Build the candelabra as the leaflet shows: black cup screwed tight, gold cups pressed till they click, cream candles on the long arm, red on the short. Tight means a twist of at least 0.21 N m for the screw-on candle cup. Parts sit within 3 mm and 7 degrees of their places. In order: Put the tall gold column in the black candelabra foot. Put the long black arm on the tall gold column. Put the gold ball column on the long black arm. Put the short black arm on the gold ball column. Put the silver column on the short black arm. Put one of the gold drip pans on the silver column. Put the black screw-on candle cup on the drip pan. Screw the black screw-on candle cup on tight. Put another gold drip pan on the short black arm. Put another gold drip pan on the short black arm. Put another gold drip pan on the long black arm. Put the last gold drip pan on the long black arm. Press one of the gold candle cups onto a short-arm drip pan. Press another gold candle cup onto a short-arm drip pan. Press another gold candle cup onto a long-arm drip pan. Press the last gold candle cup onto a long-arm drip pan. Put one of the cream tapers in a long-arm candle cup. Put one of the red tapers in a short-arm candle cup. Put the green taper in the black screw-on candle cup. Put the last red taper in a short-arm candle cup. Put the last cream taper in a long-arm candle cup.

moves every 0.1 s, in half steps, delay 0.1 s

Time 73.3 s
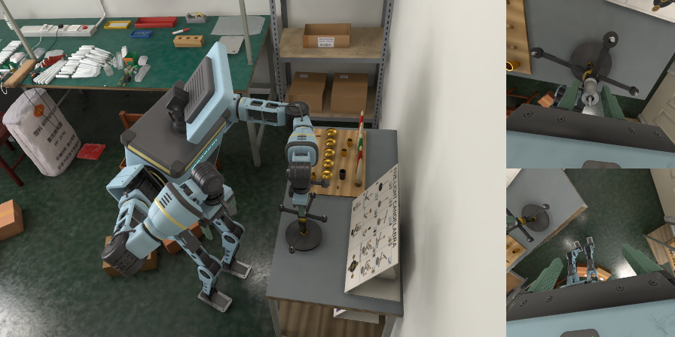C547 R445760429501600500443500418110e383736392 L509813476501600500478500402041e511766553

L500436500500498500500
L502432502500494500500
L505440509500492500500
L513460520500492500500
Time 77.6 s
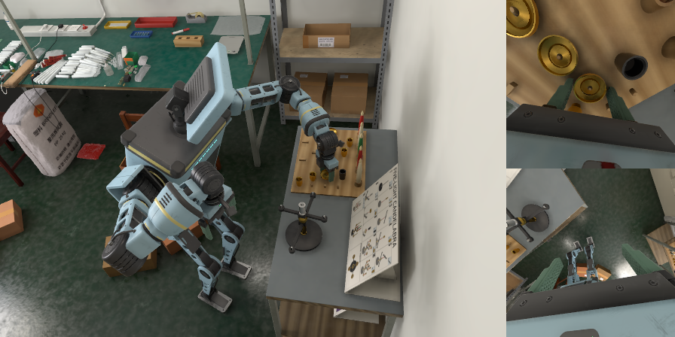C547 R444760429501600500443500418110e383736392 L541855551500600499543499410056e504780617

hold
hold
L500494500
L500482500
L500468498
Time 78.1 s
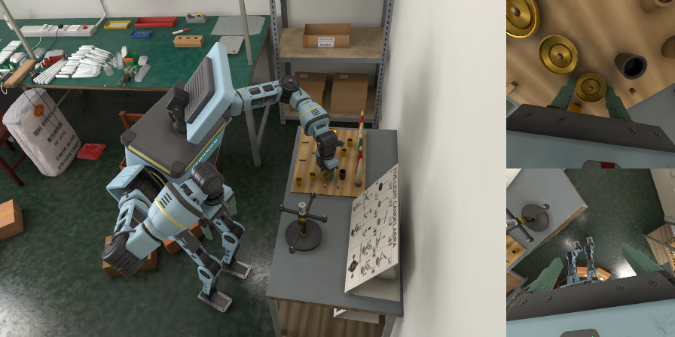C547 R445760429501600500443500418110e383736392 L541854551500600499543499410055e504780617

L498460498500502500500
L495448491500506500500
L494432483500508500500e506472499
L488422466500508500500
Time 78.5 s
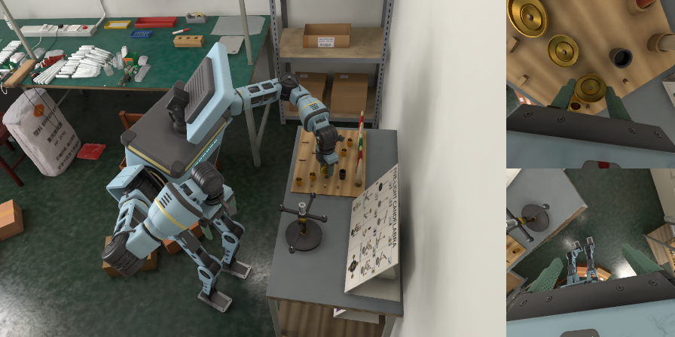C547 R444760429501600500443500418110e383736392 L540846550500600499541499409055e504777618

L483420449500510500500
L476424436500512502500
L476428428500514502500
L474432424500514500500
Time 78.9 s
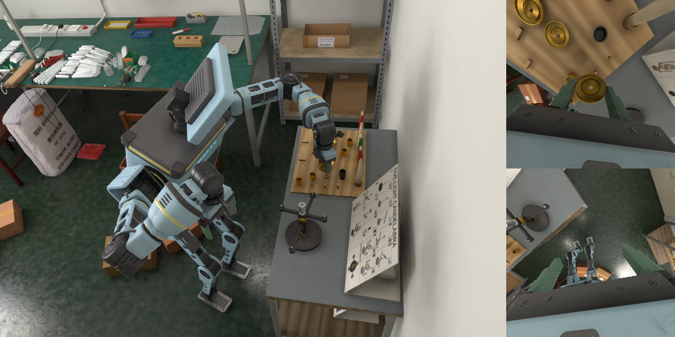C547 R444760429501600500443500418110e383736392 L536827538500600499533499406055e508772613

L474436422500514500500
L473442420500514500500
L469446417500516500500e518472426
L463452414500516500500e515472421
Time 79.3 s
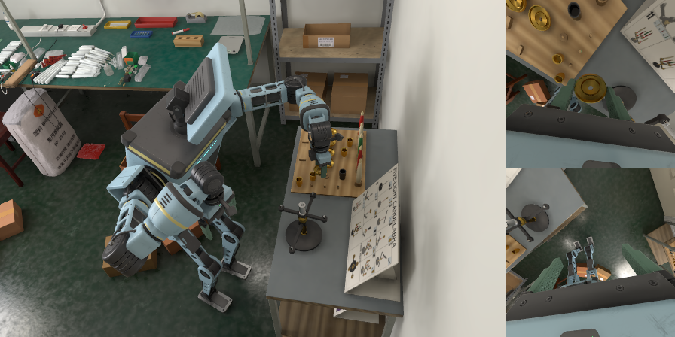C547 R444760429501600500443500418110e383736392 L530813521500600499522499402055e513768599

L459458414500514500500e511476419
L460462412500514500500
L460462412500514500500
L458466411498514500500
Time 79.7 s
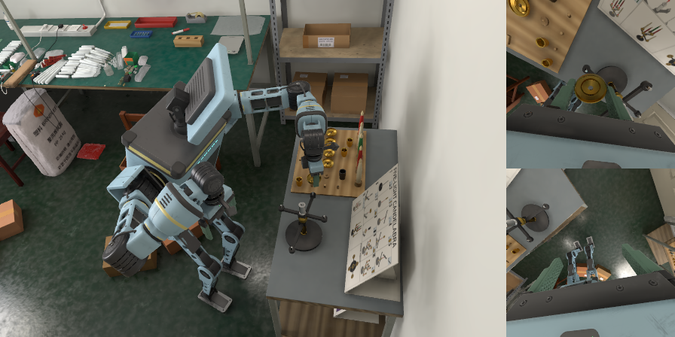C547 R444760429501600500443500418110e383736392 L521804502500600499511499401055e515762581

L456470411500512500500
L457472415500512500500
L462478422498510500500
L470488441498506500500
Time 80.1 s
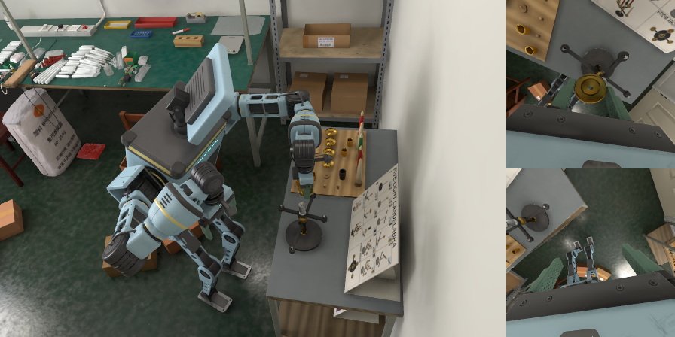C547 R444760429501600500443500418110e383736392 L512798484500600500502500400055e513758562

L481498463
L491508481500502500500
L497518494
L500518498
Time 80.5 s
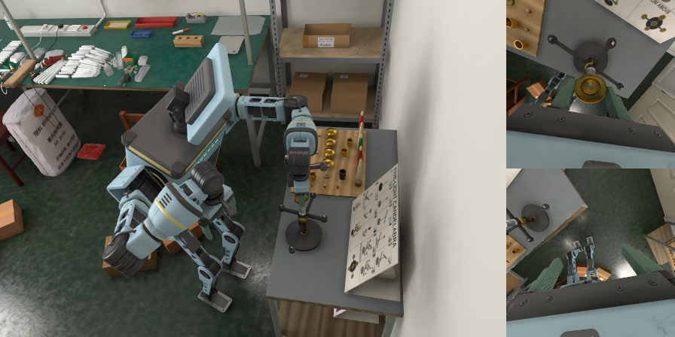C547 R444760429501600500443500418110e383736392 L508797476500600499500499400055e511757553

hold
hold
hold
L500500502
L502502502
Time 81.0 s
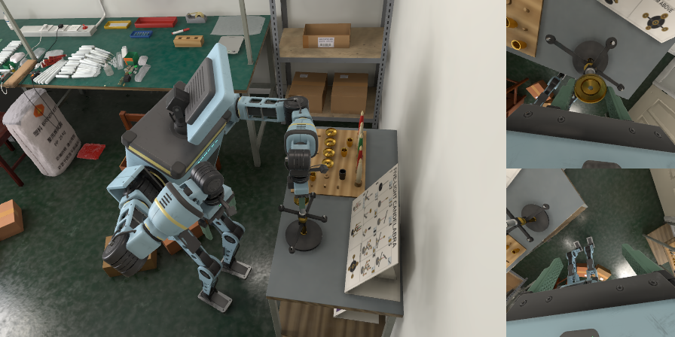C547 R444760429501600500443500418110e383736392 L508800476500600499499499400055e511759553

L502504502
L502506500
L500508500
L500510500
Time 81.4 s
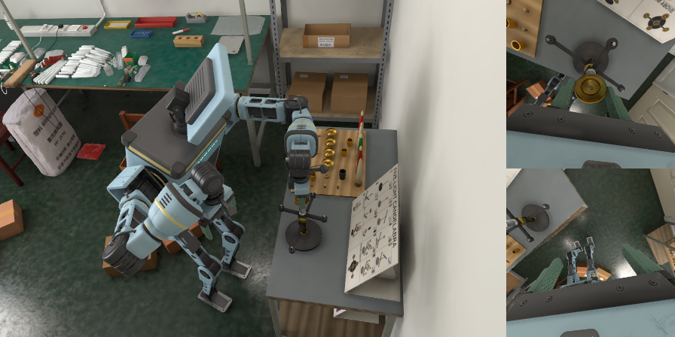C547 R444760429501600500443500418110e383736392 L508801476500600499499499400055e511759553

L500510500
L500510500
L500510500
L500510502
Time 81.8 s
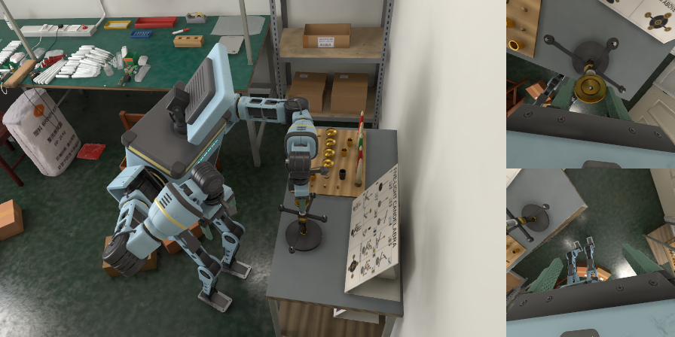C547 R444760429501600500443500418110e383736392 L508803476500600499499499400055e511760553

L500510502
L500510500
L500510500
L500510500
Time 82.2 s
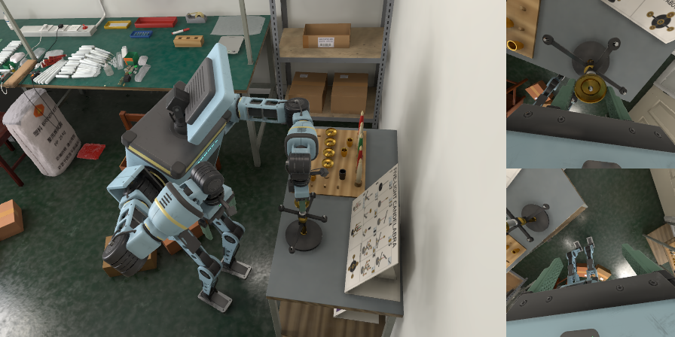C547 R444760429501600500443500418110e383736392 L508805477500600499499499400055e511761553

L500508500
hold
hold
L500502500500500500517
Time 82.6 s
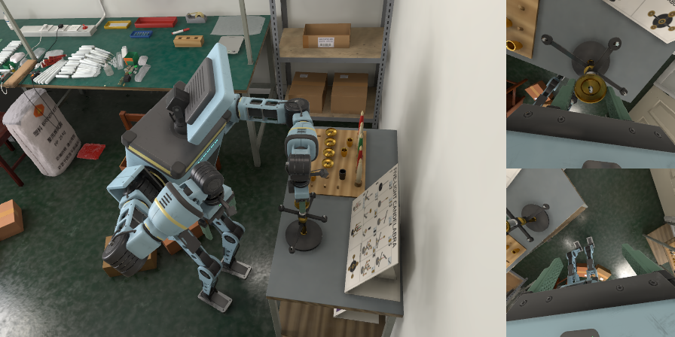C547 R444760429501600500443500418110e383736392 L508806477500600499499499400055e511762553

hold
hold
hold
R501502504 L500492500
R507508511e502492502 L500480500
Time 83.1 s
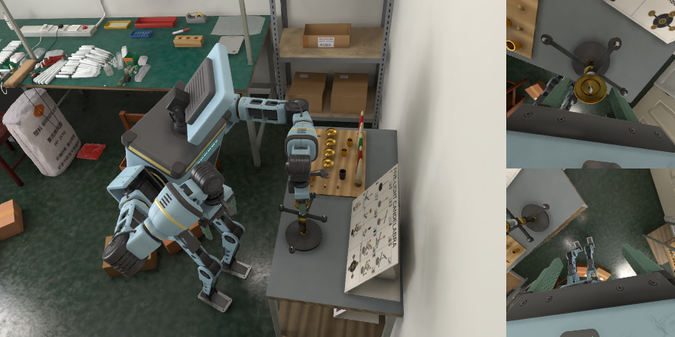C547 R444760429501600500443500418110e383736392 L508806477500600499499499400072e511762553

R513524522498500498500e503484506 L502472500
R521546535495502493500e511492506 L502470502
R530566547489502488460e527502506 L507474511
R535576551488504484460e535504507 L515472522500502498500
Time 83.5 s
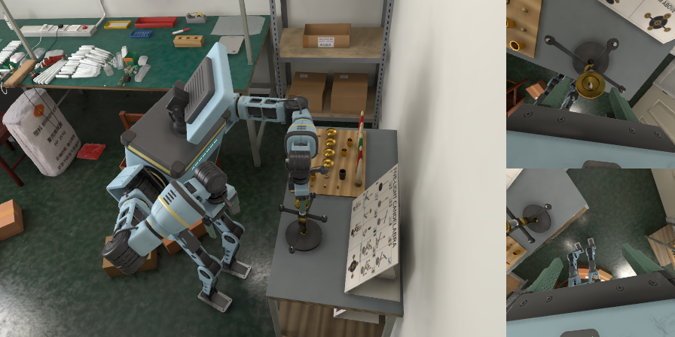C547 R447765433503600498442500418110e385734393 L508801477500600499499499400072e511760553

R535580553486504482460 L529480540499504496500
R535584553484504482460 L542494562499504494500
R535584553482504481460 L554512580499504492476
R537582552483504479460 L557530587499506492500
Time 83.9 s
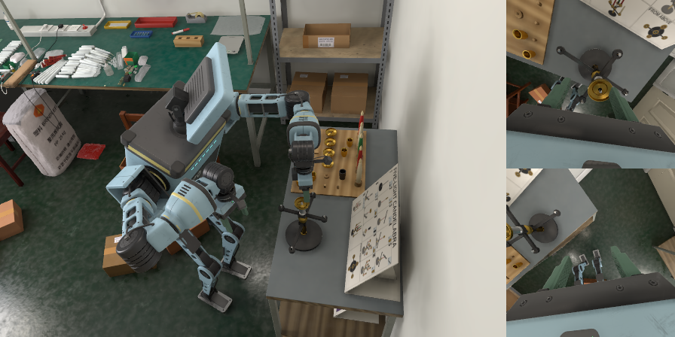C547 R455783445515598487440499420066e394736395 L514797485503600499497499400072e513758562

R535582551483506477460e578504537 L555542584499508490500
R533582551481506477463 L553550582499508490500
R534580549481504477500 L551554582499508490500e496520586
R536582549481504477500 L551554584500508488500
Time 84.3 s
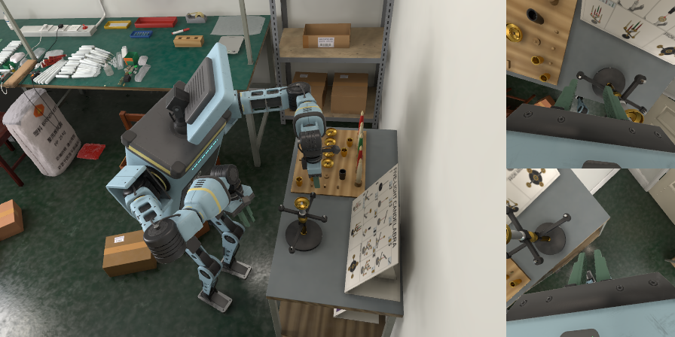C547 R462801456529592473437497423008e412737403 L526806503510599497492498400048e515763581

R536582549481506477500 L551556582500506488500
R538582548481506477500 L549560581499506490500
R544576546481506477500 L549556581497508490500
R553574544481504477500 L549556581498508488500
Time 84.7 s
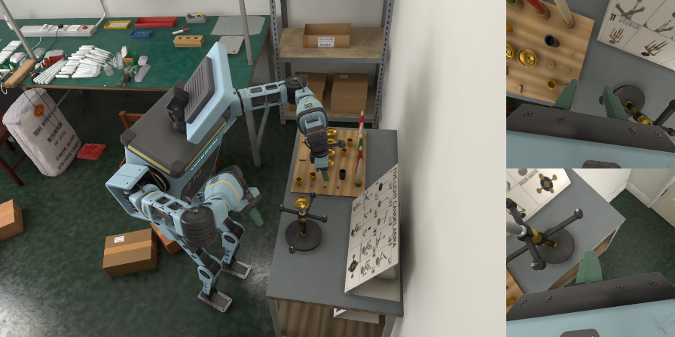C547 R470819467542581459433497426000e433746419 L537818521518598496486498401048e512767599

R561570543483504479500 L550558579499508490500
R567566539485504480500 L548560577499506490500
R570564536486504482500 L545556571499504492500
R568562532486504484500 L538550562499504494500
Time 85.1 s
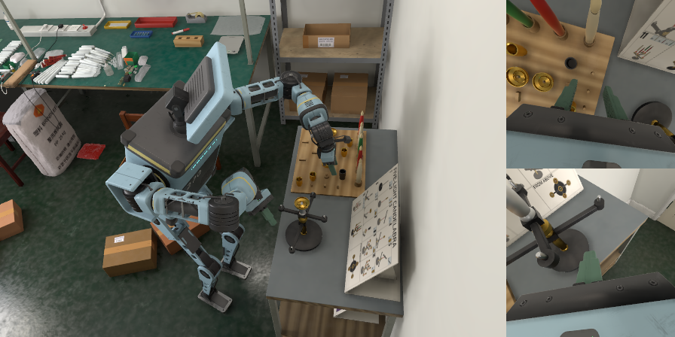C547 R481833476551569449431498428000e447759438 L547829536525597494481498402048e507772614

R559554524489502488500 L529540542
R543544514493500491500 L517530521501502496500
R528534502497500495500 L509516505
R515526494
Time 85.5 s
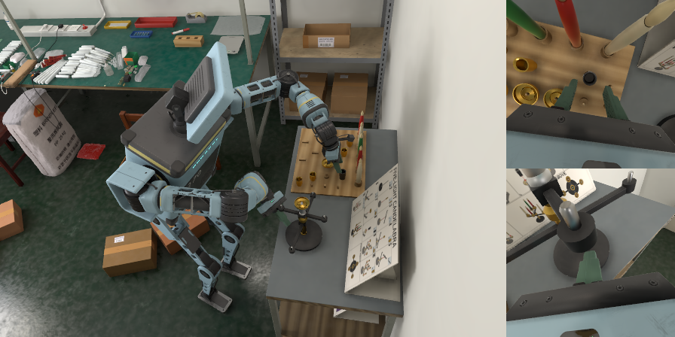C547 R495846483557557442429500430000e451770452 L555839548529595492478498402048e504775620

R507516493500500500500 L500500500
R503506496
hold
hold
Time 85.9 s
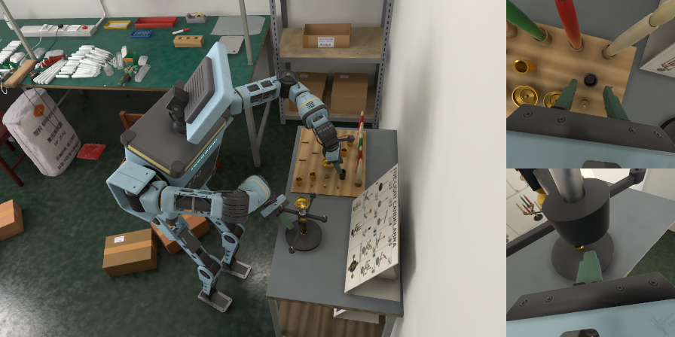C547 R497850482558557441429500430000e451772453 L555840548529595492478499402048e504775620

L502508498
L504518499
L508532497
L512540498500500502500e508508485
L512538498
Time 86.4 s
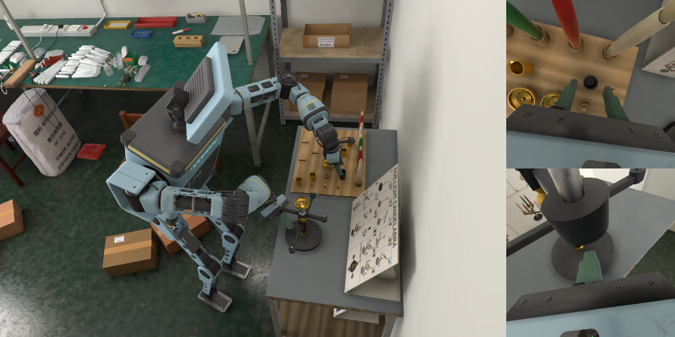C547 R497850482558557441429500430000e451772453 L556844548529595492478499402048e504776619

L510530497
L506522497
L504518499
hold
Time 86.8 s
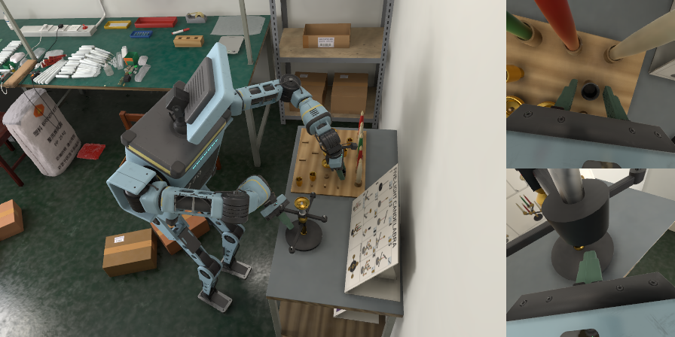C547 R497850482558557441429500430000e451772453 L558851547528596492478499402048e505778616

hold
hold
hold
L500500500500500500467
hold
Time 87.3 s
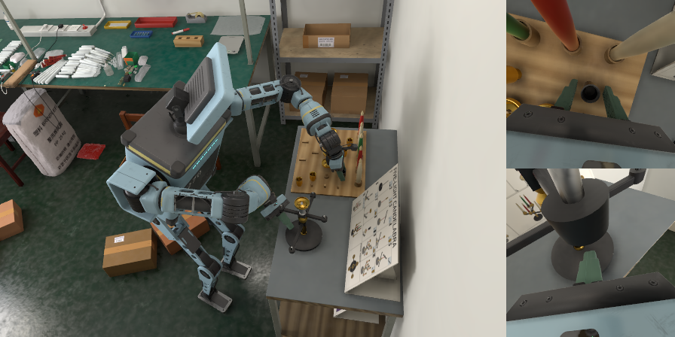C547 R497850482558557441429500430000e451772453 L559852547529596492478499402048e505779615

hold
hold
R500502500 L500498500
R502506500 L500490500
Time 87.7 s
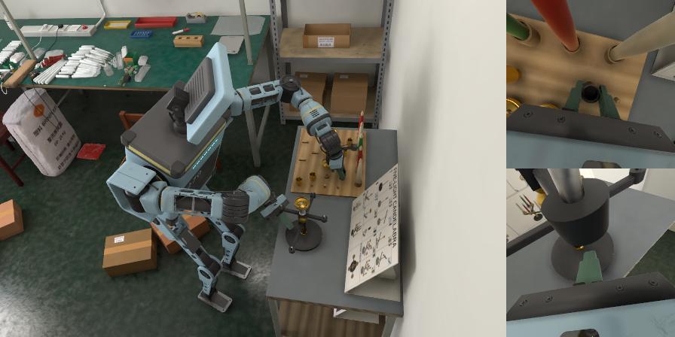C547 R497850482558557441429500430000e451772453 L559852547529596492478499402029e505779615

R502510502 L500480500
R500514502 L498474498
R500516502 L493472491
R500516500 L483460475500502500500
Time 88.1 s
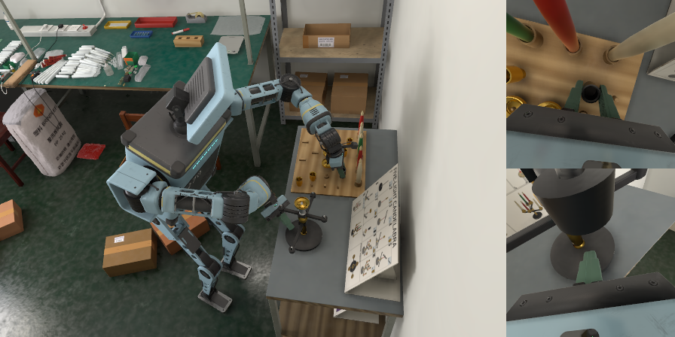C547 R497851482558557441429500430000e451774454 L559849547529596492478499402029e505777616

R500516500e497522495 L473446460500504500500
R500518502e495528491 L465432447500504500500
R500522502e495530493 L460426440500506500500
R500528498 L458422436500508500500
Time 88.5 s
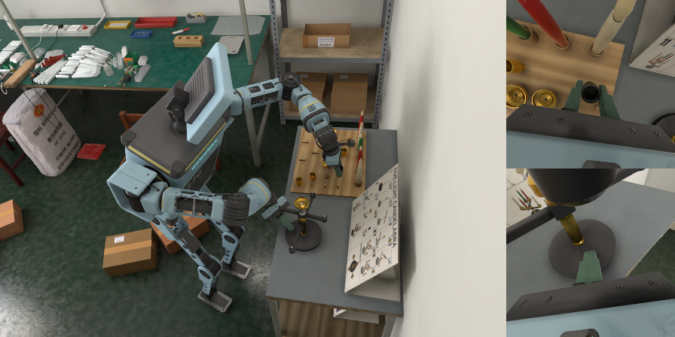C547 R497854483558556441429501430000e451778454 L553837539529595491476498403029e507774614

R501532496503500505500 L459424434500508502500
L459424432500510502500e518468456
L459426432502510500500
L459424432500508500500
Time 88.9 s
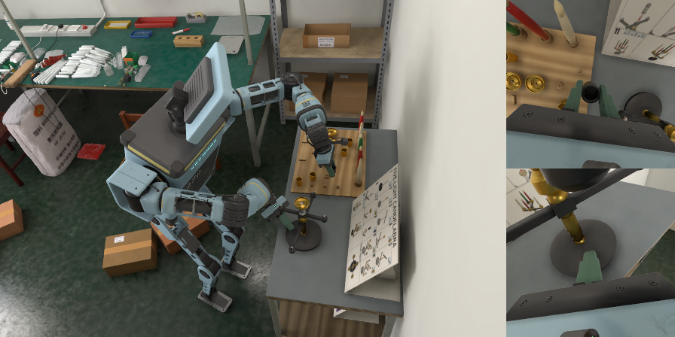C547 R497854483559554440429501430000e451779454 L544822528528595490471498404029e510769606

L459428430500508502500
L456436425500510502500
L451446419500510500500
L447456414500508500500
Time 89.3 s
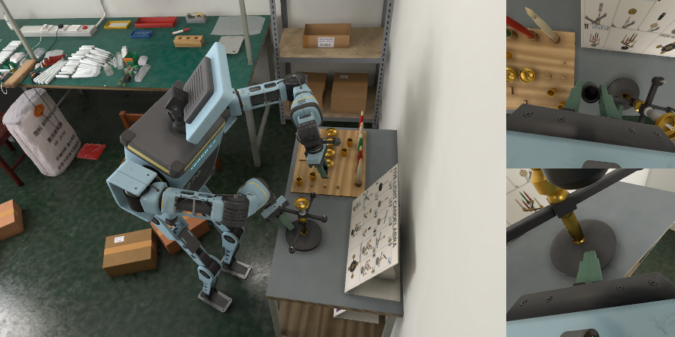C547 R497854483559554440429501430000e451779454 L532805511527596488463498407029e514762594

L447462412500508500500
L446468410500508500500e498468411
L447470412500508500500e494472414
L451474419500508502500e489480418
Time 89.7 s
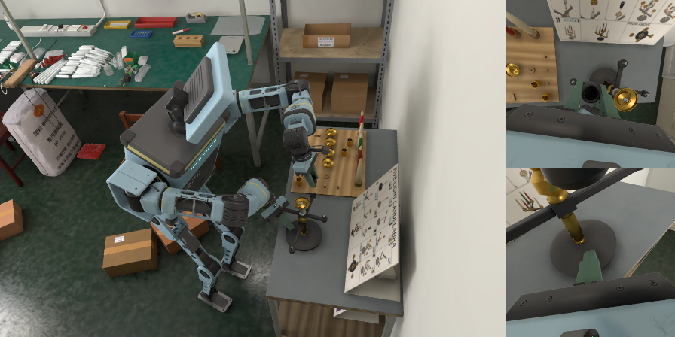C547 R497854483559554440429501430000e451779454 L521797495526596487458499409029e515757575

L457482428e487486430
L471492448498504500500
L484504470
L498514486
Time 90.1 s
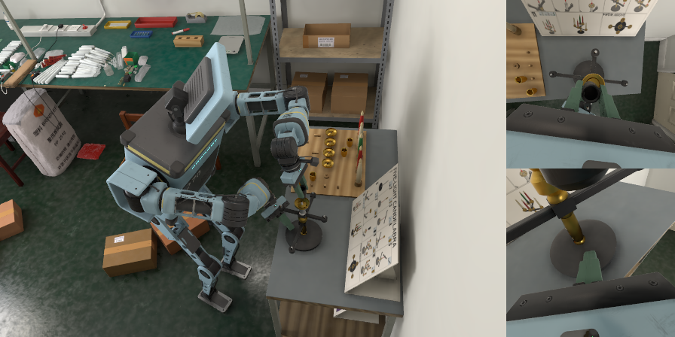C547 R497854483560554440429501430000e451779454 L509792478525596486454499411029e512753560

R501532494 L503522494
L505516497
hold
hold
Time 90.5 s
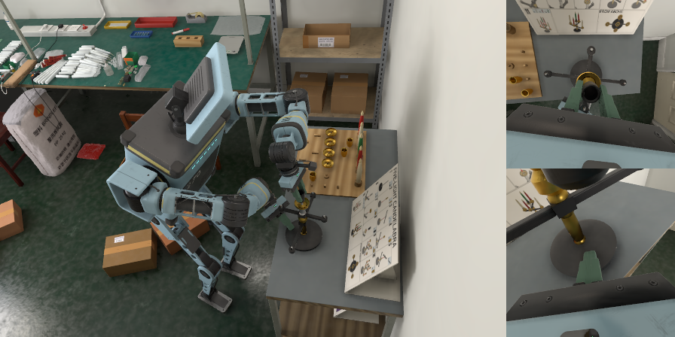C547 R497854483560554440429501430000e451779454 L508795476526595485453498411029e512755559

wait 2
L506502499
L508504497
L509504495
hold
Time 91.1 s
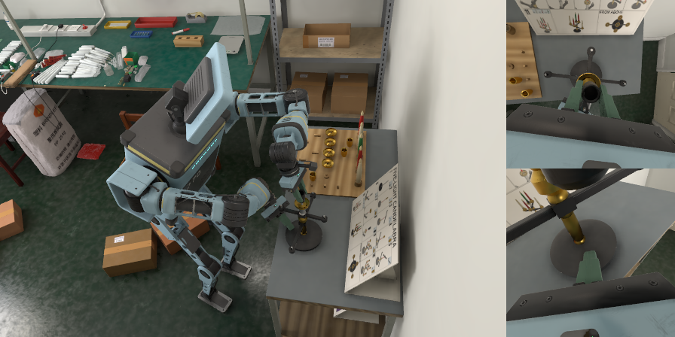C547 R497854483560554440429501430000e451779454 L509795476526595485454498411029e512755559

hold
L504502499
hold
L504502501502500500500
L504504501
L504508499502500500500
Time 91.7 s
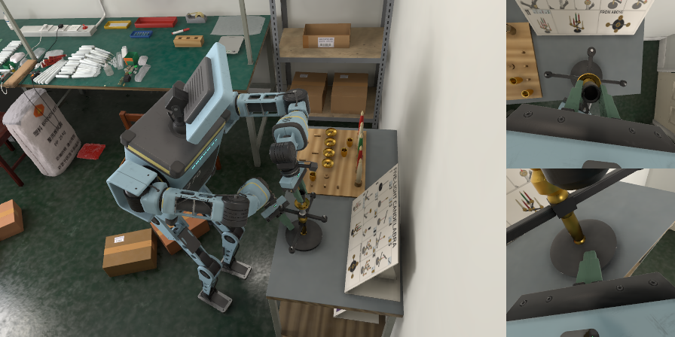C547 R497854483560554440429501430000e451779454 L509795476526596486453499411029e512755558

L504510499
L505512497
L505512497
L506512499
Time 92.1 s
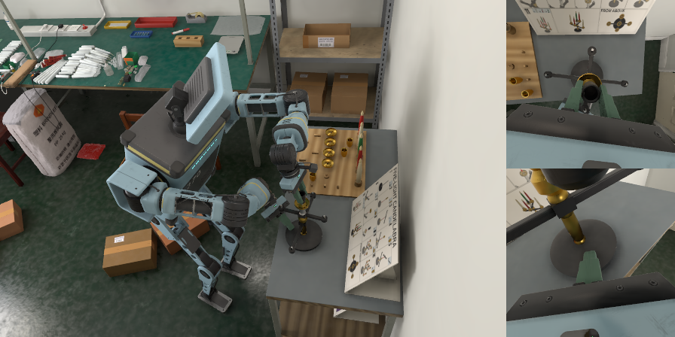C547 R497854483560554440429501430000e451779454 L509797476526596486454500411029e512755558

L506512499
L504512499
L504512499
L504512499
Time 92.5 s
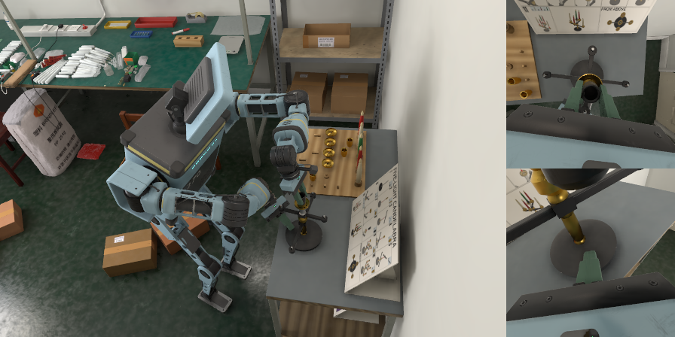C547 R497854483560554440429501430000e451779454 L509799476526596486453500411029e512757558

L504510499
L504508499
hold
hold
L504502499
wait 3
L504502499500500500516
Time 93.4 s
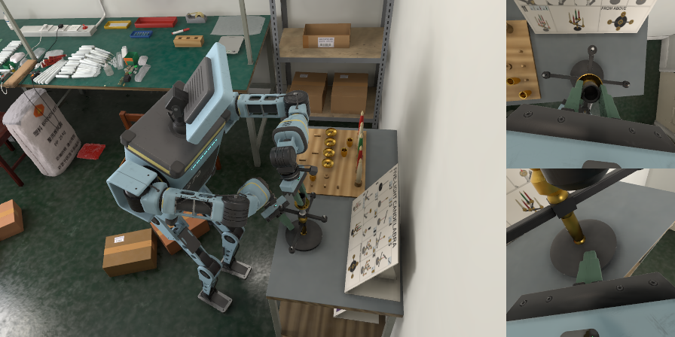C547 R497854483560554440429501430000e451779454 L509800476526596486453500411029e512757558

hold
hold
hold
L504500499
L502490500
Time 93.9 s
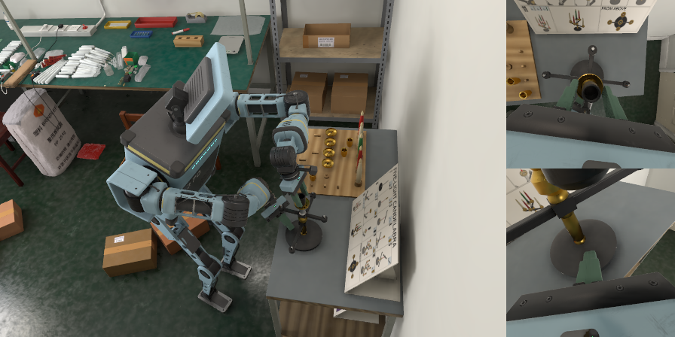C547 R497854483560554440429501430000e451779454 L509800476526596486453500411045e512757558

L498480502500494502500
L496470501495480505500
L496470501491460509500
L498480502486432514500
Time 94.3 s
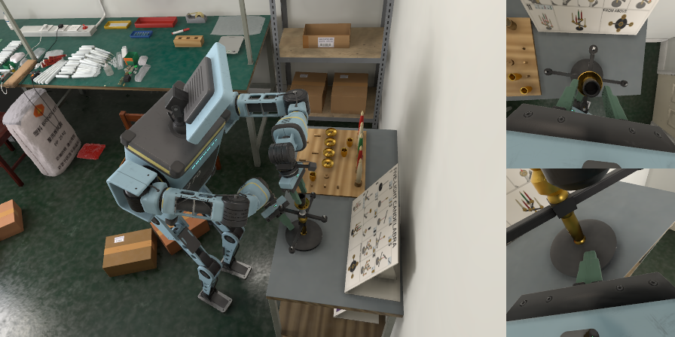C547 R497854483560554440429501430000e451779454 L508795477525596486459498409045e512755559

L500488500482414516500
L502492498481406518500
L504492499481402518500
L505494497482402516500
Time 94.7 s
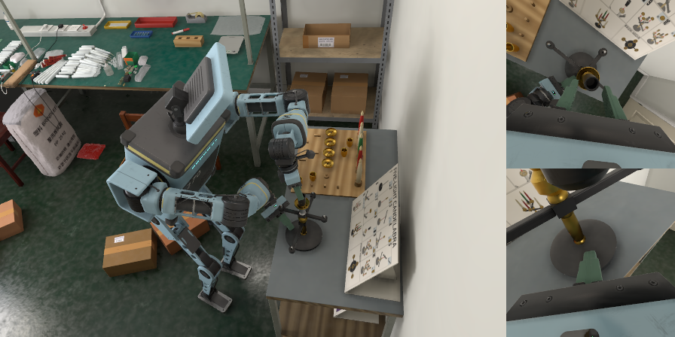C547 R497854483559554440429501430000e451779454 L507791477523597488509485401045e512754558

L502494498484402516500
L502496498484402516500
L504494499486402514500
L504494499486400514500e496478497
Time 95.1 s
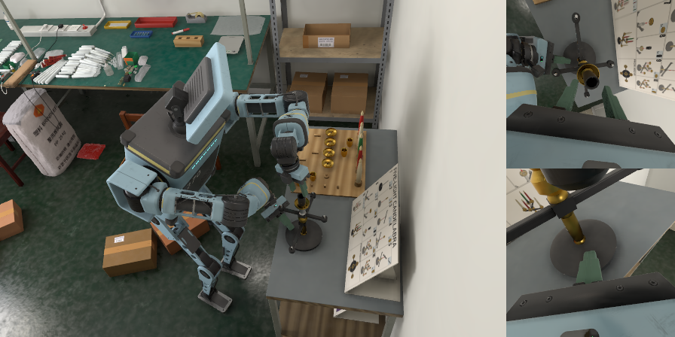C547 R497854483559554440429501430000e451779454 L506789477518598490579480443045e511755556

L505494497486400514500e495466503
L504494499488400513500
L504496499490400513500
L504496499490400513500
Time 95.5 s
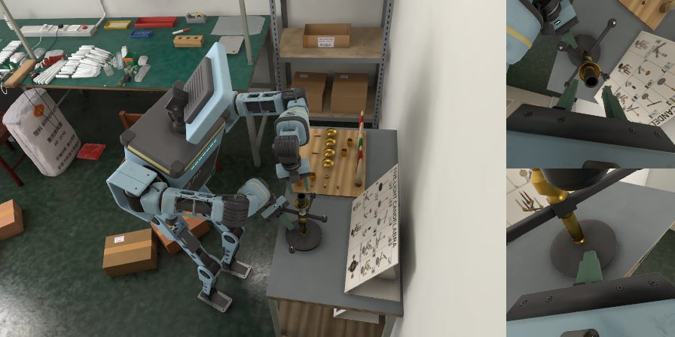C547 R497854483559554440429501430000e451779454 L506787478514599492598487514045e511751556

L505494497490402513503
L505494497492400511500
L505494497494400511500
L506496497494400511500
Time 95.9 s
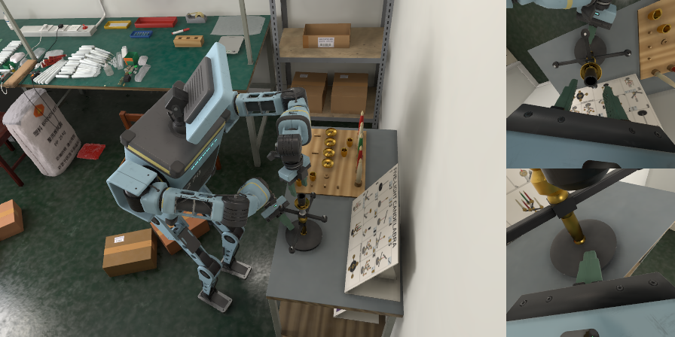C547 R497854483559554440429501430000e451779454 L506786477510599494570498571048e510750555

L508498497497400510500e497488495
L511500495499400510500
L511502493499400508500
L511506493499400508500
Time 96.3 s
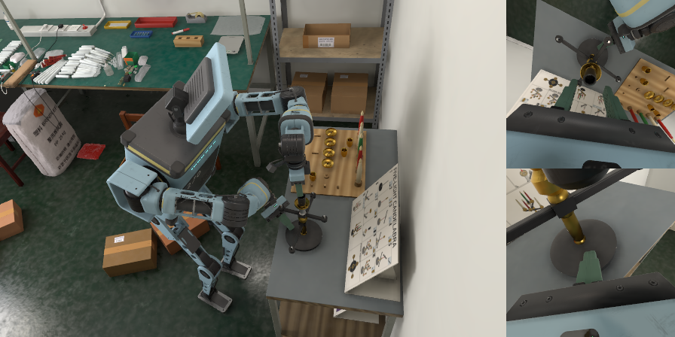C547 R497854483560554440429501430000e451780454 L507784477505600497493504600048e509748554

L511510495499406508500
L508512497501418506500
L506512499501436504500
L505512497502460502500
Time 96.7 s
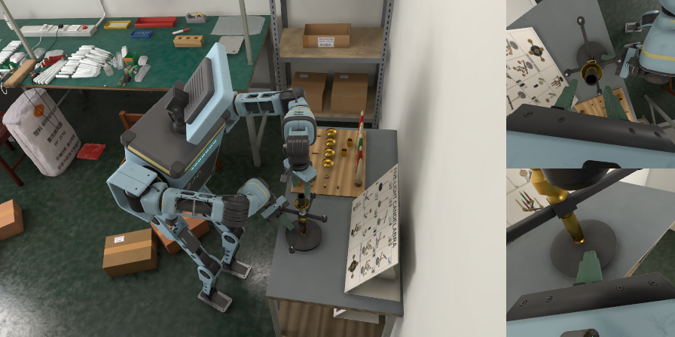C547 R497854483560554440429501430000e451780454 L508785477501600498431502572048e509748553

L506512499502480502500
L504508499
L504504499500498500500
L505502497
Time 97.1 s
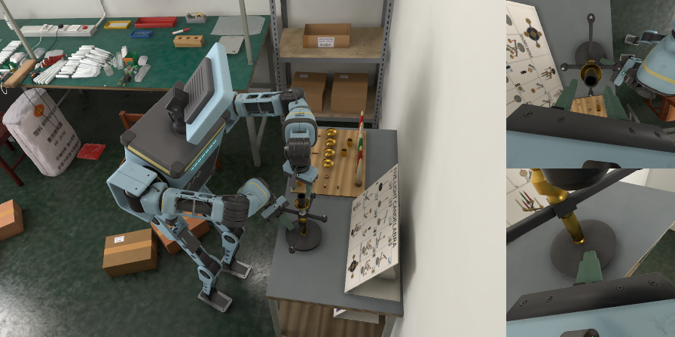C547 R497854483560554440429501430000e451780454 L508787477500600499418500558048e509749552

hold
L504506499
L504514499
L504526499
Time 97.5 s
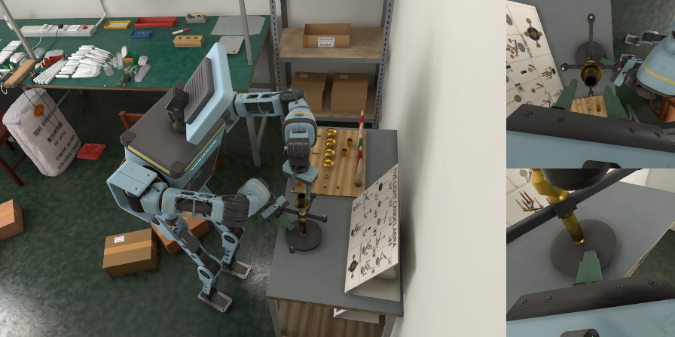C547 R497854483560554440429501430000e451780454 L508787477500600499418501557048e509749552

L505538497
L505544497
L504542499
L504534499
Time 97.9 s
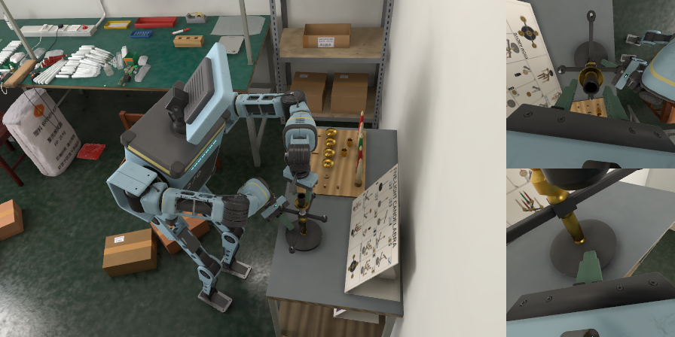C547 R497854483559554440429501430000e451780454 L508794476500600499418501557048e510752553

L504526499
L505518497
hold
hold
